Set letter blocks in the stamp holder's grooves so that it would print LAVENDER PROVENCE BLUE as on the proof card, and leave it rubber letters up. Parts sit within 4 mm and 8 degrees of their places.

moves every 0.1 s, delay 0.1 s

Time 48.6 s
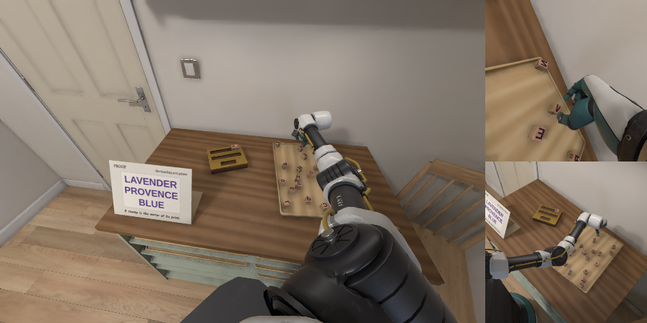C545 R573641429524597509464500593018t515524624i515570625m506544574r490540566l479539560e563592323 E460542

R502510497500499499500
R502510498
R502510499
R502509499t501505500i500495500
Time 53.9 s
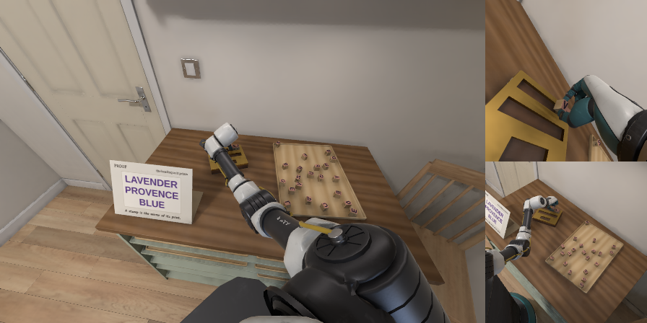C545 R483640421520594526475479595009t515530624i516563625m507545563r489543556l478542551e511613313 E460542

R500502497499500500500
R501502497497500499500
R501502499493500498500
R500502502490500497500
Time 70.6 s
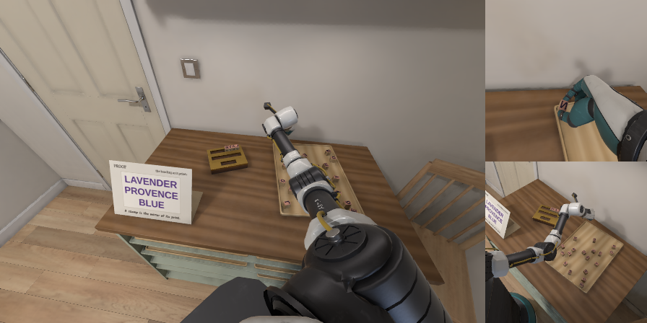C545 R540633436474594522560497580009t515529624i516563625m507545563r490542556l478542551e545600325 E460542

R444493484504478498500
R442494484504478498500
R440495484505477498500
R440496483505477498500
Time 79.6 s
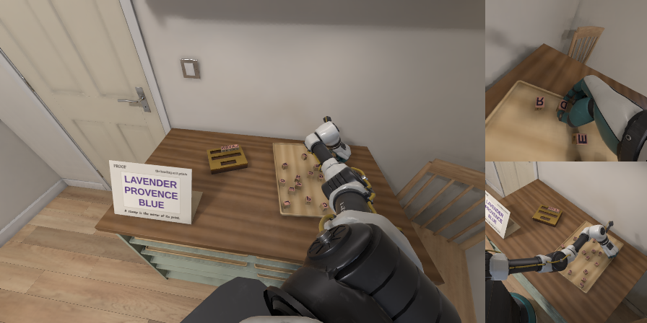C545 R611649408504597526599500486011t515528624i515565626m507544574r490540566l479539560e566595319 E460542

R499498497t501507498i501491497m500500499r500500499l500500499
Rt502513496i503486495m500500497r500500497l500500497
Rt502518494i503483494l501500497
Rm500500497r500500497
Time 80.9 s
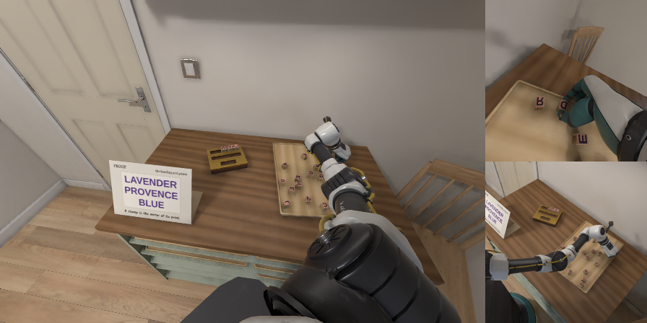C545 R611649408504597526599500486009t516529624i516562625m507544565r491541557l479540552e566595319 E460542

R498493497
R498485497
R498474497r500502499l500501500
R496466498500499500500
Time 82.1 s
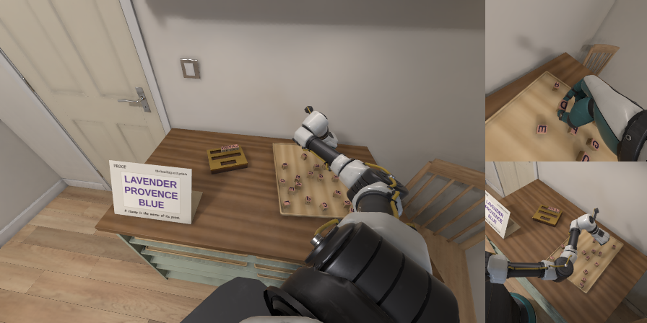C545 R587634410498597525598497519010t516529624i516562625m507545563r490543556l478542551e579590312 E460542

R435498505501474499500
R435497505501474499500
R435497505502474499500
R435497505502474499500
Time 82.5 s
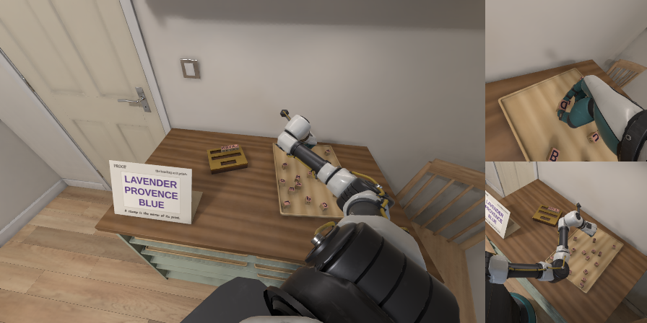C545 R562634412491597524586496551010t516529624i516562625m507545563r490543556l478542551e573598311 E460542

R435497505503474498500
R435496504503473499500
R435496504503473499500
R437496504503474499500
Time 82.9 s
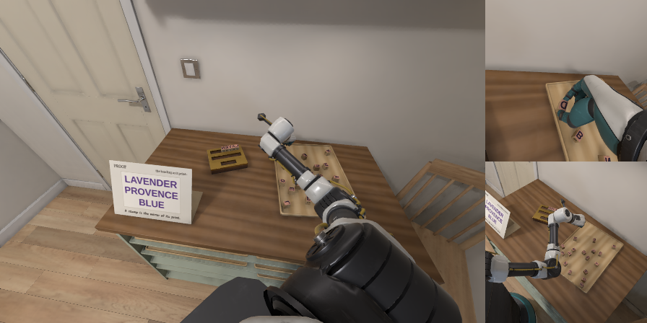C545 R534633415484596522560492580010t516529624i516562625m507545563r490543556l478542551e558610312 E460542

R436497503503474499500
R435497503504474499500
R435497503504474499500
R435498503504474499500
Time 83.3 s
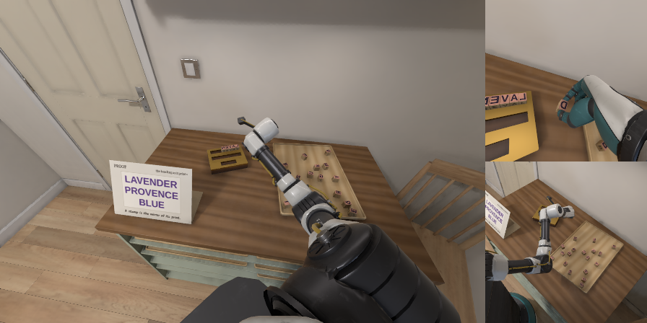C545 R512633416479596520533488594010t516529624i516562625m507545563r490543556l478542551e547614312 E460542

R437499502503474499500
R438500501503475500500
R443500501503477500500
R449500501503480500500
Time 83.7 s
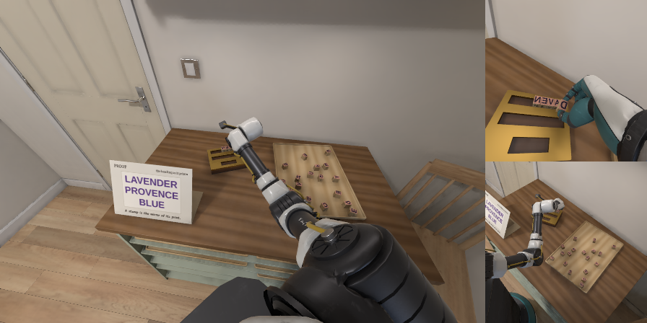C545 R488633417474595515500484599010t516529624i516562625m507545563r490543556l478542551e530615314 E460542

R461499501503484500500
R473499500502489500500
R485499499501493500500
R493498498t503517495i502484495
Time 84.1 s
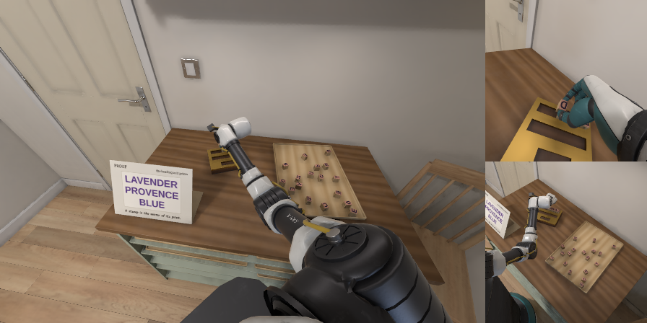C545 R472634418471595512477481596010t516529624i516562625m507545563r490543556l478542551e520613316 E460542

hold
R500498498
hold
hold
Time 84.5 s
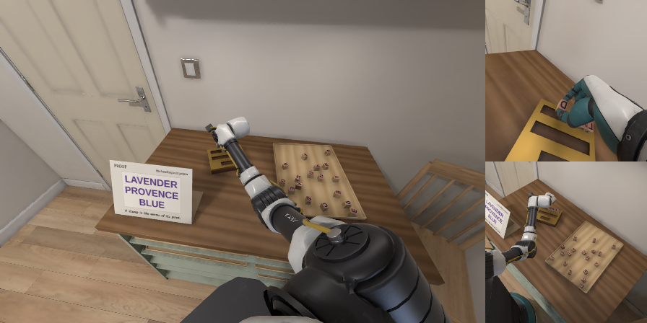C545 R470634418471595512475481595010t517529624i515563625m507545563r490543556l478542551e519612316 E460542

hold
R501499499
R501499500t501516495
R501499500
hold
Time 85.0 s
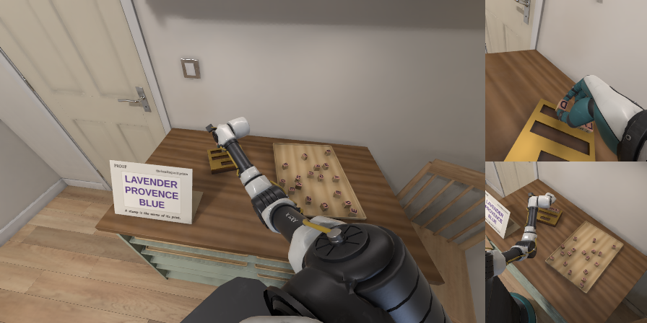C545 R470634418471595512475481595010t517529624i515563625m507545563r490543556l478542551e519612317 E460542

hold
R501506498502497500500
R502514498503495499500
R503518498
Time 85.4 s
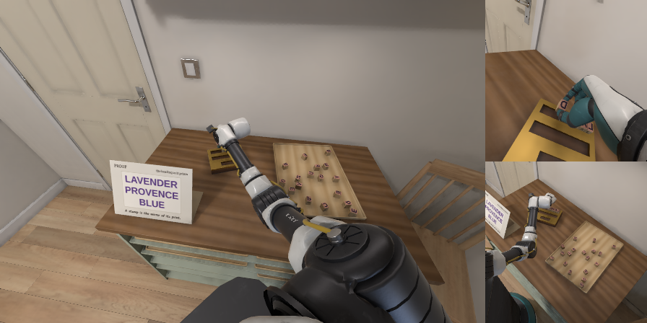C545 R470636418470595512473479594010t517529624i515563625m507545563r490543556l478542551e519612317 E460542

R502513499
R501508499t500516495i503483494
R500506498
R500503497500499500500
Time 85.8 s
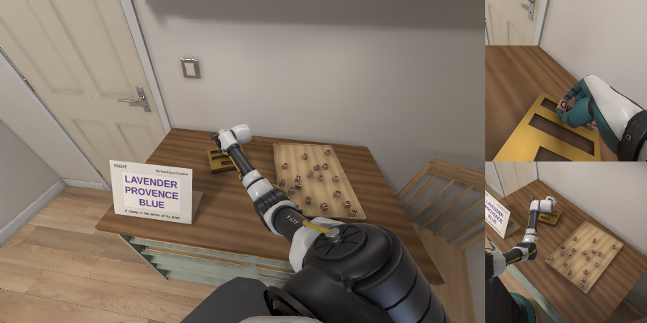C545 R471641418471595513471479593010t516529624i515563625m507545563r490543556l478542551e520614315 E460542

R500502497498499499500
R501501499494500498500
R500501502489501497500
R500502503487500496500
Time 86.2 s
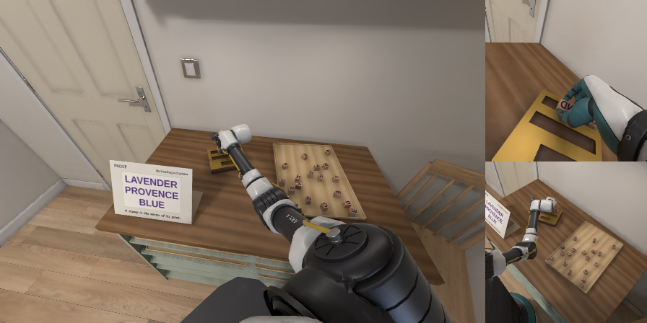C545 R471643418472596508470483594009t516530624i515563625m507545563r490543556l478542551e520613316 E460542

R500502503488500497500
R500500502493500498500
hold
hold
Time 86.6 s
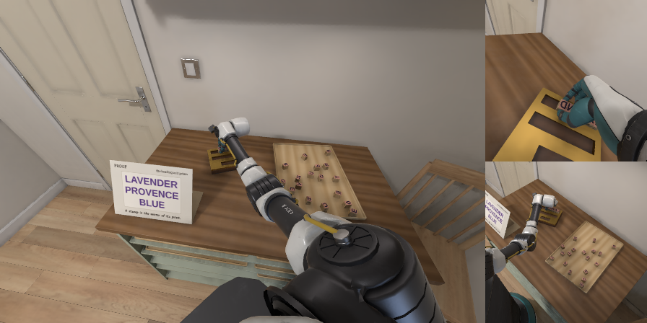C545 R471644419475597495470497595010t517529624i515563625m507545563r490543556l478542551e515605322 E460542

hold
Rt499508498i501491498
Rt499500500i500499500
Rt500498500i500502500
Rt500496500i500504500
Rt500497500
hold
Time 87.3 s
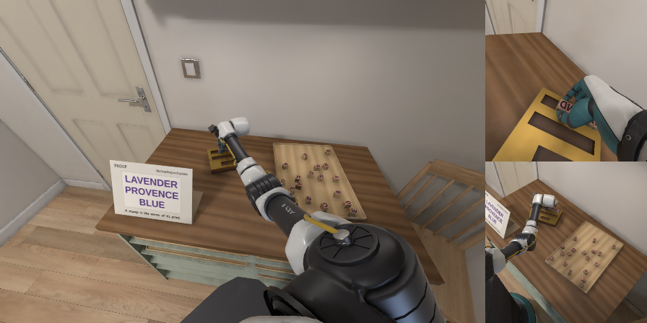C545 R471644419476597495470497595013t517527624i515565626m507545563r490543556l478542551e514605322 E460542

hold
Rt499498500
R500495498t499497500
R500489498
R501480498t499499500i500501499m500499502r500499501l500499501
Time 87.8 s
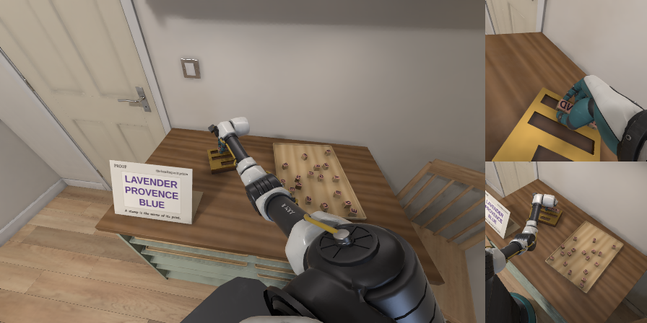C545 R471644419476597495470497595017t517525624i515567626m507545563r490543556l478542551e514605322 E460542

R504474498500501499500t499501501i500501500m500499505r500500503l500500503
R511473496500504499500t499501500i500497499m499499511r500497510l501497508
R522477494501509498500t500506499i501491499m499499508r500498507l501498506
R536485492501514497500t499503500i500498500m500500505r500499506l501498505
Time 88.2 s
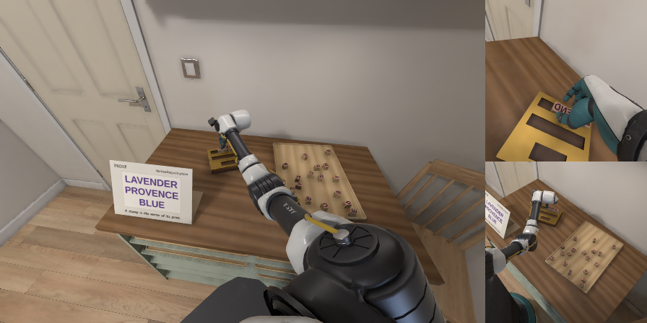C545 R474635419477597496473497596015t516525624i515566625m506543571r490541563l479540557e516605322 E460542

R547492491500518495500t500508499i501494499m500501500r500501500l501500500
R555496489500522495500t499499501i499504501m500500501r500500501l500500501
R559498488500524494500
R561498488499525494500
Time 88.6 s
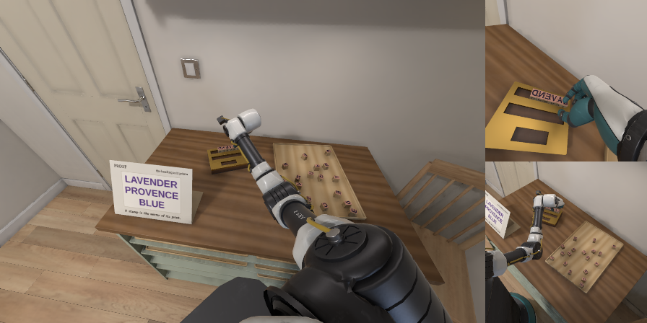C545 R495633415483598503502497600011t515529624i515565625m506543574r490540566l479539559e531612318 E460542

R563499488498525494500
R563499488498525494500
R564500488498525494500
R563500489497525494500
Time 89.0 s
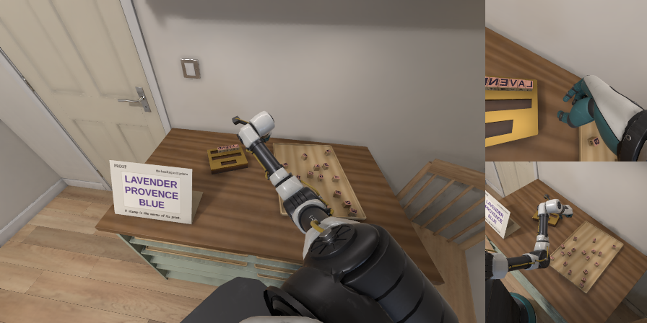C545 R520633411492600505534498594012t515527625i515566626m506543574r490540566l479539559e546612315 E460542

R563501489496525494500
R562502489496525494500
R563503489496525495500
R563503489496524495500
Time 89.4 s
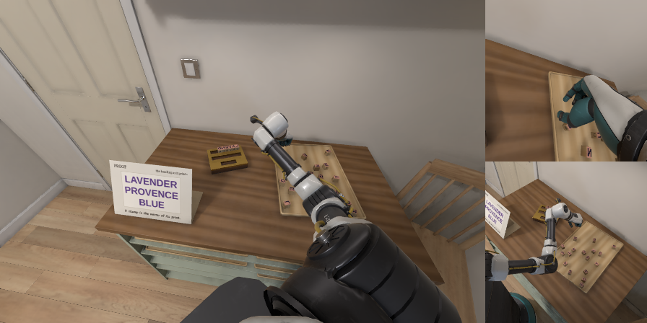C545 R541634408499600502560499580012t515527625i515566626m506543574r490540566l479539559e556609314 E460542

R564504489495525496500
R563505489495525496500
R562505490494525497500
R563505490494525497500
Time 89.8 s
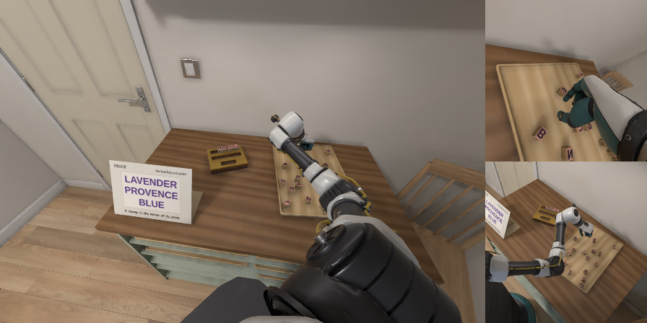C545 R565637404504600495582500557012t515527625i515566626m506543574r490540566l479539559e566602314 E460542

R561505490494524497500
R557505490495522497500
R549504491496519498500
R538503493497515499500
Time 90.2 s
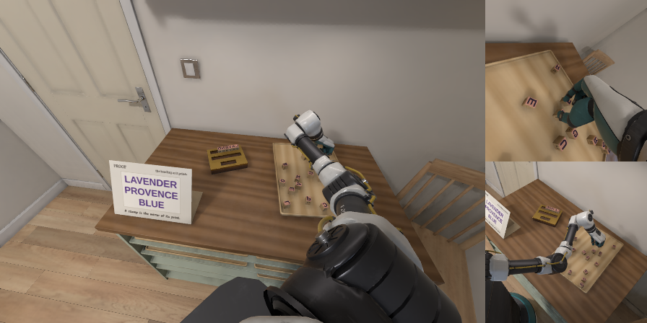C545 R588640401504599487596500529012t515527625i515566626m506543574r490540566l479539559e567597317 E460542

R526502494497511499500
R514501496498506499500
R505499497
hold
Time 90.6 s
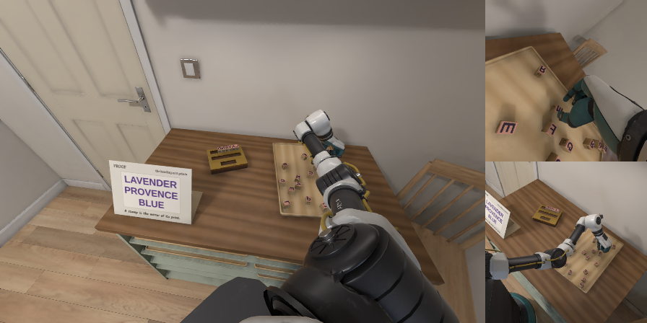C545 R598641399502598482599501515012t515527625i515566626m506543574r490540566l479539559e563594321 E460542

hold
R500498497
R500499497
R499502495
R499506492
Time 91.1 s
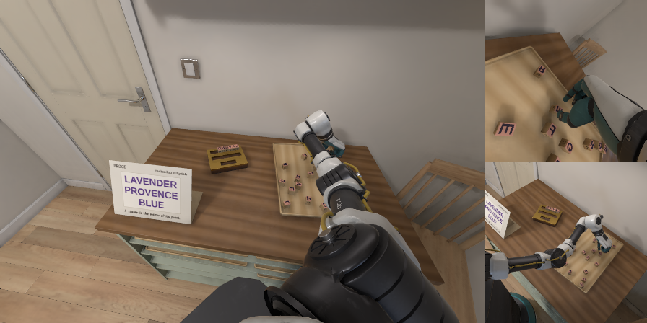C545 R598641399503598483599500516012t515527625i515566626m506543574r490540566l479539559e563594321 E460542

R499510491
R500511493
R499511495
R499509496t500506500i500494500
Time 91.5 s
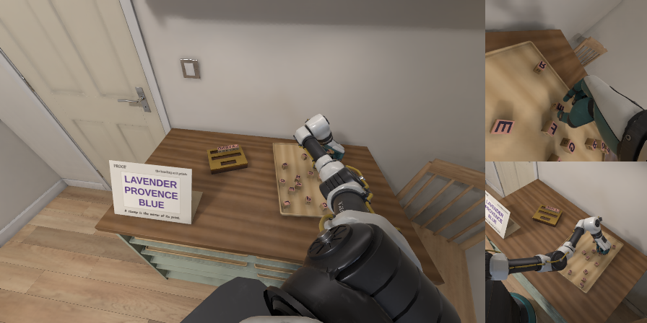C545 R598645397503598483599500516012t515527625i515566626m506543574r490540566l479539559e565596319 E460542

R499506496
R499503497t500506500i501493500
Rt501503499i501496499
Rt501509497i502490497m500500498r500500499l500500499
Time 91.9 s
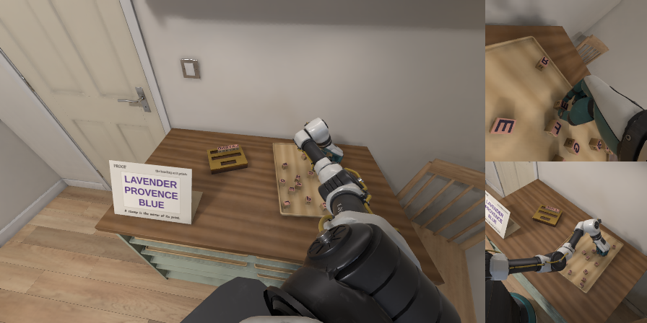C545 R598648396503598483599500516006t515531625i515562626m506543574r490540566l479539559e565597319 E460542

Rt502515495i503484494m500500497r500500497l501500497
Rt502518494i503483493m500500497
Ri502483493m500500497r500500497l501501497
Ri502483494m500500497r500500497
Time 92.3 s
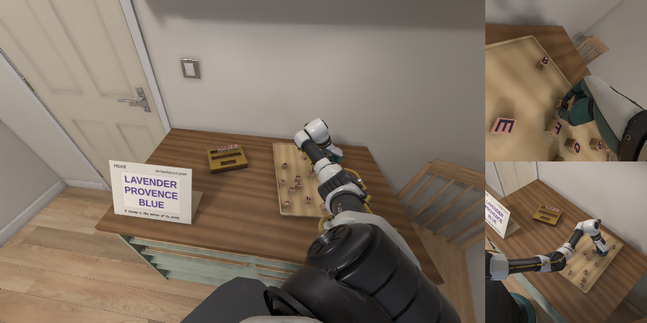C545 R598649396503598483599500516004t515532624i517560625m506543571r490540563l479539557e564597319 E460542

Rm500500497r500500497l500500498
Rm500500497r500500497l500500498
hold
R499498497m500500497r500501497l500501498
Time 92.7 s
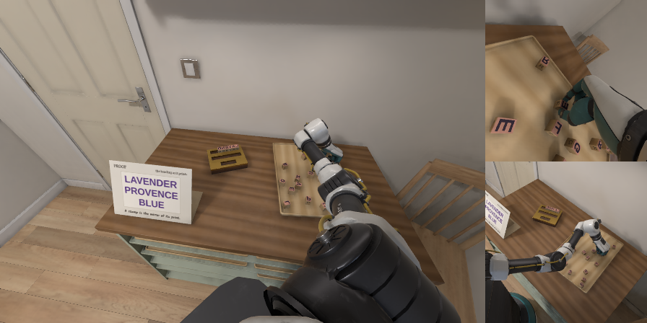C545 R598649397503598483599500516004t515533624i517560626m506544568r490540560l479540554e564597319 E460542

hold
hold
Rm500501498r499501499l500501499
hold
hold
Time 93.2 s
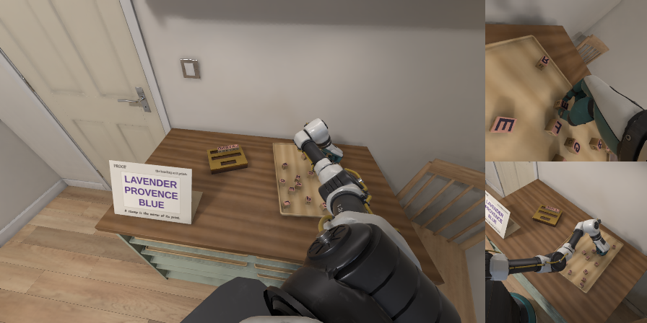C545 R598649396503598483599500516005t515533624i517560626m506544564r490542557l478541552e565597318 E460542

R499491498r500501499l500500499
R499484498
R499475499
R496473499500497500500
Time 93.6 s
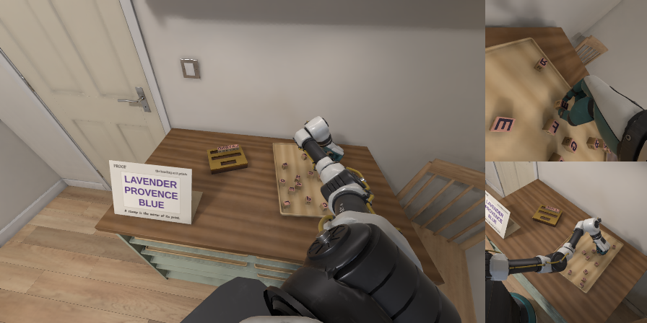C545 R598645396503598483599500516005t515533624i517560626m506545563r490542556l478542551e566596318 E460542

R491474501500492500500
R486480504499486500500
R480487508499479499500
R475492511498474500500
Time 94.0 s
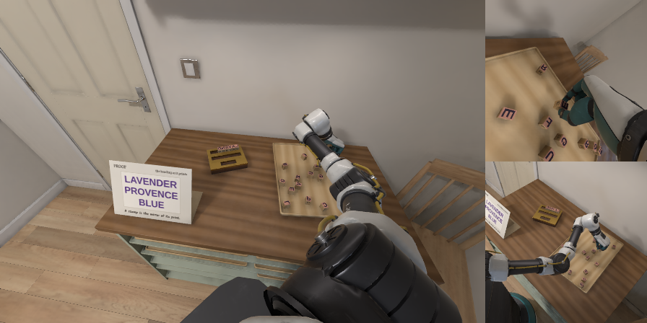C545 R594637398505598483596500528005t515533624i517560626m506545563r490542556l478542551e571593317 E460542

R472495513498470500500t503517494r500501500
R471495515499469500500
R471495516499468500500
R472495517499468501500
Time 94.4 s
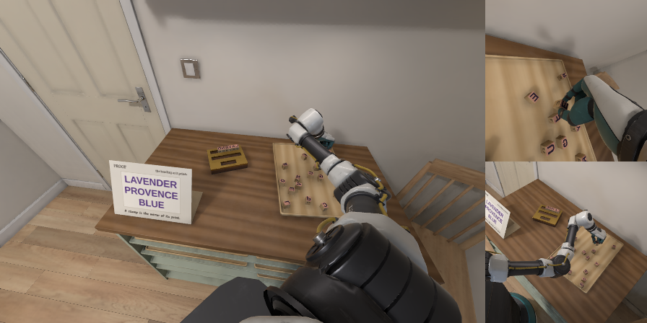C545 R584636404513598484578500563005t516533624i517560626m506545563r490543556l478542551e573594315 E460542

R474495517499468501500
R475495518499468501500
R477495517499468501500
R477495517500468502500
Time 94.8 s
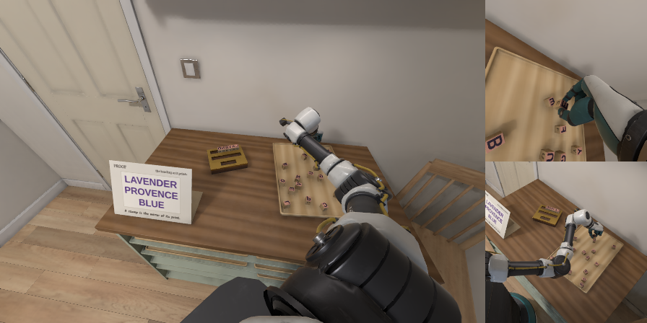C545 R574634411518598488545503589004t516533624i517560626m506545563r490543556l478542551e574593315 E460542

R479496516500468502500
R480497514500468502500
R481498511500468501500
R482498509501468502500
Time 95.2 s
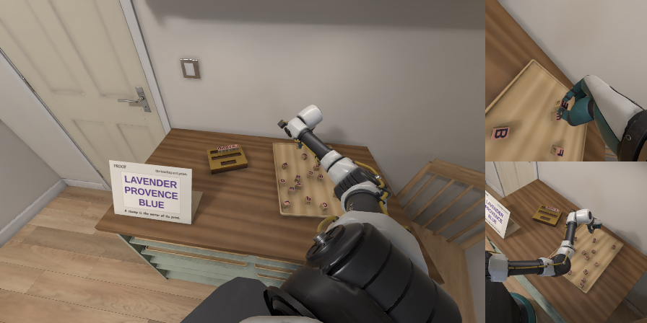C545 R567634418519598495504504600004t516533624i517560626m506545563r490543556l478542551e573592316 E460542

R483499505501468502500
R484499502501468502500
R485500498501468502500
R485502495501468502500
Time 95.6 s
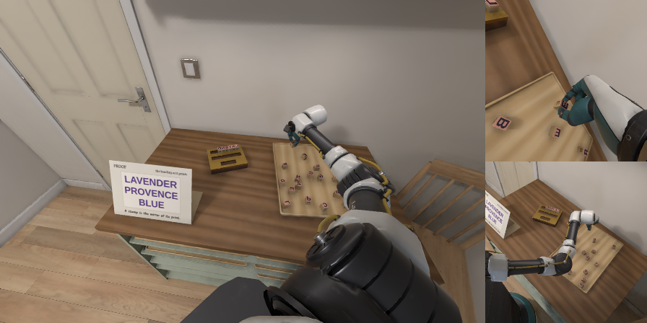C545 R559634420517598505457503590004t516533624i517560626m506545563r490543556l478542551e575589317 E460542

R486503491501468501500
R485503488501468501500
R485504485501468501500
R486504484501469502500
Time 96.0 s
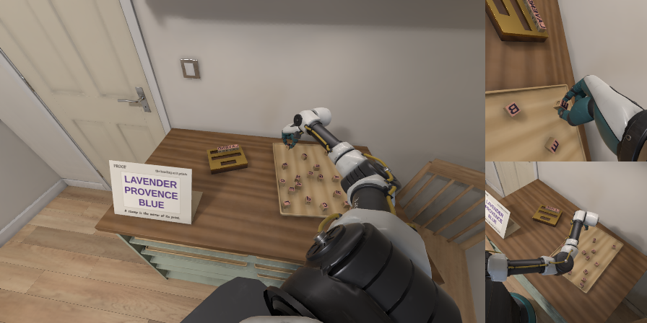C545 R554636418513599511427501569004t516533624i517560626m506545563r490543556l478542551e576586317 E460542

R488504484501472502500
R490503486501477501500
R493502488501484501500
R495501491501489500500
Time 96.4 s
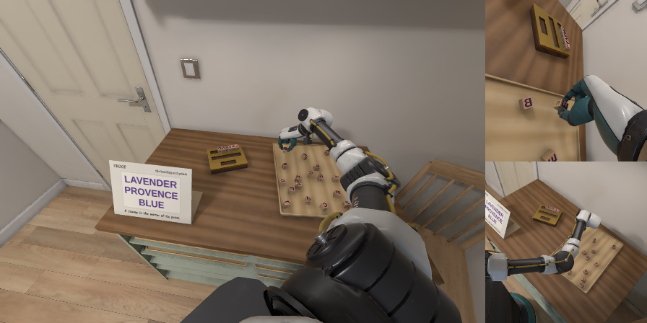C545 R549639413505598517407499538004t516533624i517560626m506545563r490543556l478542551e575585318 E460542

R498499494500494500500
hold
hold
hold
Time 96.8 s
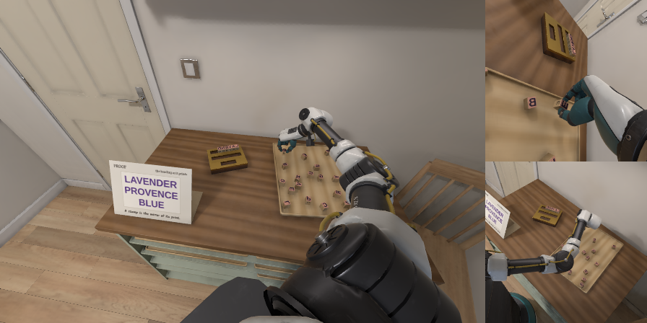C545 R549639412504598517405499533004t516533624i517560626m506545563r490543556l478542551e575585318 E460542

R500508498501498501500
R500517498502496502500
R500522498
R499518499
R499512499
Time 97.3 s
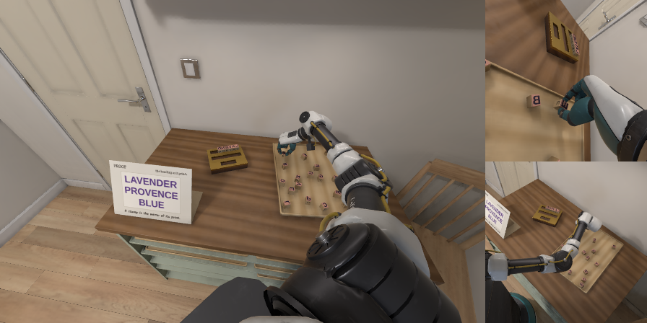C545 R549644412502598518404496529004t516533624i517560626m506545563r490543556l478542551e572588319 E460542

R499506498501500499500
hold
R500499497
hold
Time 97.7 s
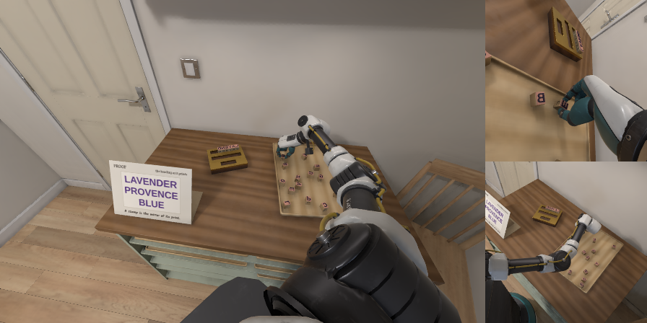C545 R549648412502598519404497529004t516533624i517560626m506545563r490543556l478542551e571590319 E460542

hold
hold
Rt502508498i501491497
Rt500501500i500499500
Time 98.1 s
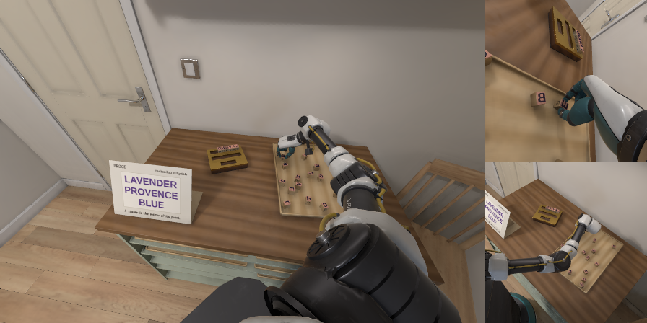C545 R549648412502598519404497529004t516533624i517560626m506545563r490543556l478542551e571590319 E460542

Rt500498500i500502500
Rt500496500i500504500
Rt500495500i500506500m500500502r500499502l500499501
Rt499496500i499505500m500499505r500500504l501497503
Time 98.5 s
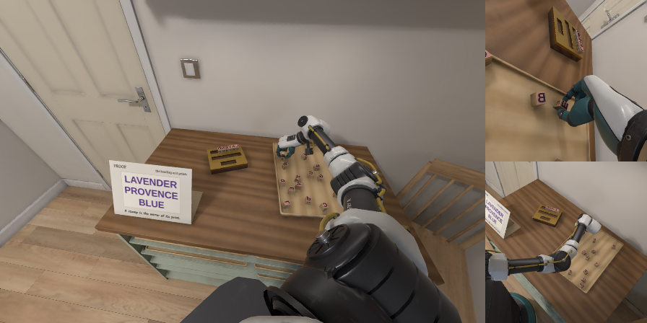C545 R549648412502598519404497529010t516530624i517564626m506545563r490543556l478542551e571590319 E460542

Rt499498500i499502500m500500506r500499504l501498505
Ri499500499m500500506
R499495498m500500502r500497504l500500502
R499492498m500500502r500498505l500500502
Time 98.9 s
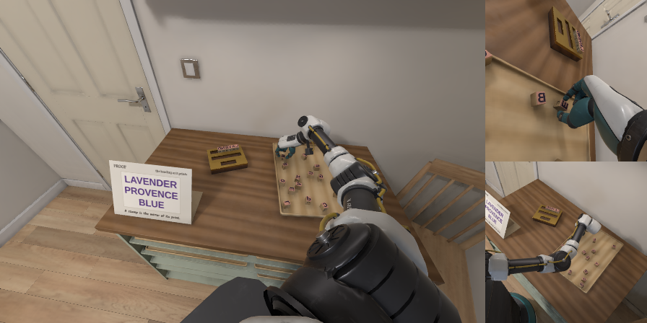C545 R549648412502598519404497529014t515527624i516567626m506544570r490542560l479539555e571590319 E460542

R499487499m500500502
R499483499500502500500l501500502
R496481502499505501500t500497500i500503500m500500502r500500501
R493484506499511502500m500500502r500500501l500500502
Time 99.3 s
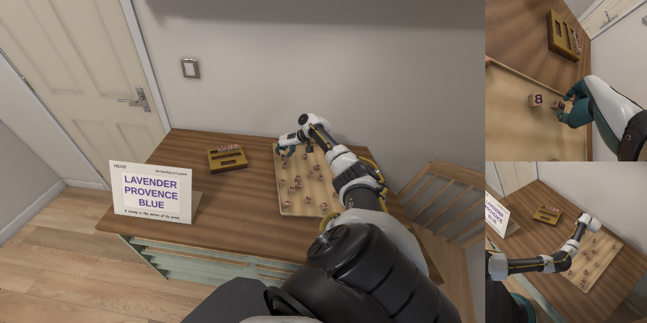C545 R549645412503598519405497530014t515526624i515567625m507544572r490540565l478539557e572589319 E460542

R489489510498517502500
R487493512497523502500l500500501
R488495513496526503500
R491495512496529503500
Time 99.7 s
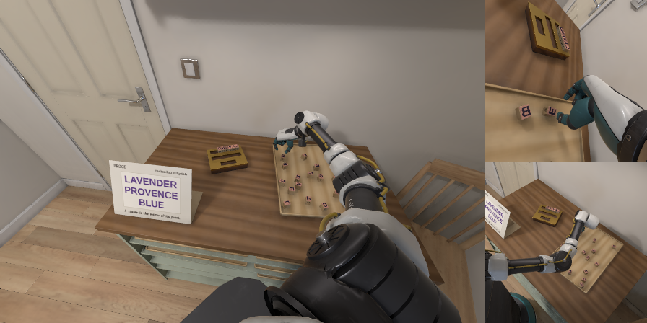C545 R546641416504599515413496548018t515524624i516570625m507544574r490540566l478539559e571589319 E460542

R495496509497530503500
R498496505497531503500
R502497501497531503500
R504497497497531503500
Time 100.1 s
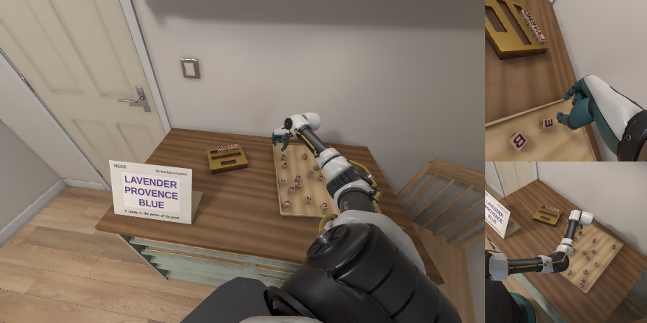C545 R544640420504600508442496581018t515524624i516570625m507544574r490540566l478539559e569594317 E460542

R505498494498531503500
R506499491498531503500
R507499489498531502500
R507499487498530502500
